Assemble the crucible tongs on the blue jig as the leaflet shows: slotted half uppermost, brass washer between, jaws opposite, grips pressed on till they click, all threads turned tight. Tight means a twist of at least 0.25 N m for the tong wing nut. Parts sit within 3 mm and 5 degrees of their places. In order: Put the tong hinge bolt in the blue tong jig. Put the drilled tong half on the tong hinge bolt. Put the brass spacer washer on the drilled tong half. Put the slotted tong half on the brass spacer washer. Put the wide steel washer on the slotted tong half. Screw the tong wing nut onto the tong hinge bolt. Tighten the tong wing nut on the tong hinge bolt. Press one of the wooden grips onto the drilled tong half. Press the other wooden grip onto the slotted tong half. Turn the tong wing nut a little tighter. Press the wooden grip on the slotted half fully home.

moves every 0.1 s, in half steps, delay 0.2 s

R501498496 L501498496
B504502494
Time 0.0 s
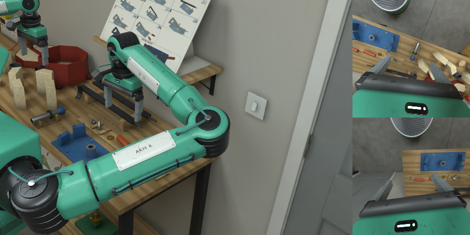C532 R470676530500600501420500560110e528642459 L382675610501600500420500560110e294634579

L499498497 B515508479
B527515462
R504504508 B533519453
B532518455
L498496495 B524513466
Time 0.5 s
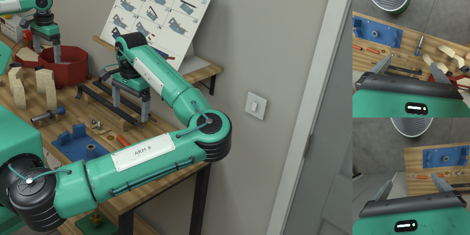C532 R478675530500600501425499566110e529642456 L396674618501600500425501566110e304634591

B511506484
hold
hold
hold
hold
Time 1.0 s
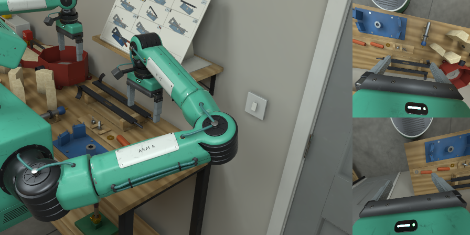C532 R485675531500600501430499572110e531641452 L411674625501600500430500572110e319634608

hold
hold
hold
R498498495 L498496495
R501506498 L501504498
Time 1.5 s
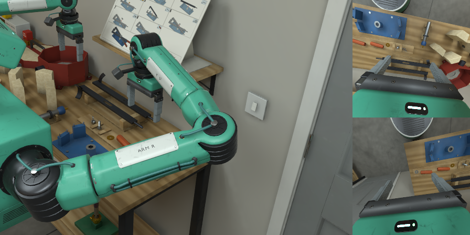C532 R486676532500600501430500571110e531642453 L411675626501600500430501572110e320634608

R503516499e501518503 L503516499e506514502
R501526498e499530502 L501526498e506528500
R499534497e499540502 L500534496e504538500
R499542497e499546502 L500542496e504544501
R500552496e502552501 L499550497e503548503
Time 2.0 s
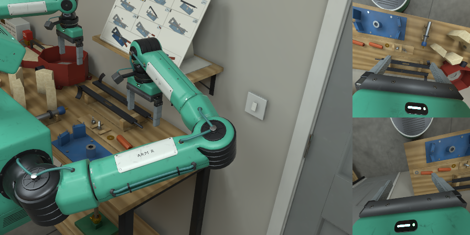C532 R486680532500600501430500571110e531645453 L411679626501600500430501572110e320638608

R500550496e502550501 L499548497e503546503
R499544497e501544503 L501542498e506542502
R499540497e499542502 L500540496e506540502
R499536497e499542502 L500536496e506538500
R500540496e499546502 L499540497e506542502
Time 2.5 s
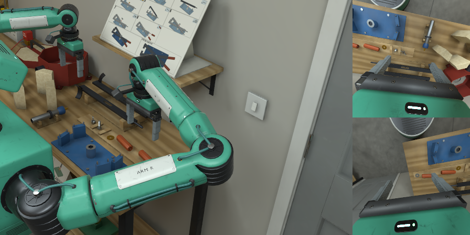C532 R486694532500600501430500571110e531657453 L411692626501600500430501572110e320650609

R500540496e499544502 L501538498e506542502
R501540498e499544502 L501540498e506542502
R501540498e499544502 L500540496e504542501
R499542497e499544502 L500540496e504542501
R499540497e499544502 L499538497e504540501
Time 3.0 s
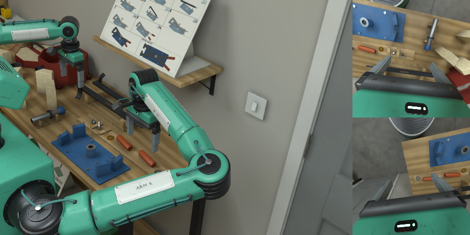C532 R486705532500600501430500571110e531669453 L411704626501600500430501572110e320661609

R499538497e499544502 L499536497e506540502
R501540498e499544502 L499540497e506540502
R501540496e499544502 L501540498e506540502
R500540496e499542502 L501538498e506540502
R499538497e499540502 L500536496e506538502
